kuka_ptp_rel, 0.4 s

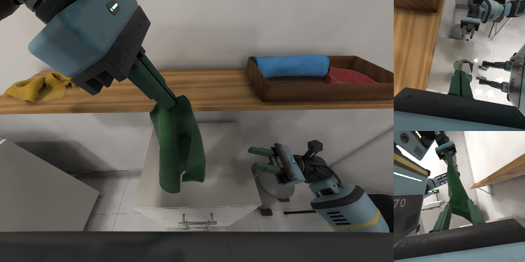R joints 23 41 -10 115 -34 63 -87, 374 -164 995, 2 95 32, 100 -2 0, 38. L joints 130 32 -58 119 111 -92 3, 360 49 1202, 15 -43 -89, -99 0 -17, 2. Torso joints 418. Base. Head 0 49. Camera 186 0 1323, 66 0 -75, 0 -100 0

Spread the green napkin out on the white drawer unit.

R: PTP_REL {A1 0.96, A2 -1.51, A3 -2.03, A4 -0.58, A5 5.75, A6 -0.29, A7 -3.28}
R: GRIP(35.2)
L: PTP_REL {A1 1.77, A2 -2.11, A3 0.29, A4 -4.63, A5 0.23, A6 -1.66, A7 -1.76}
L: GRIP(3.3)
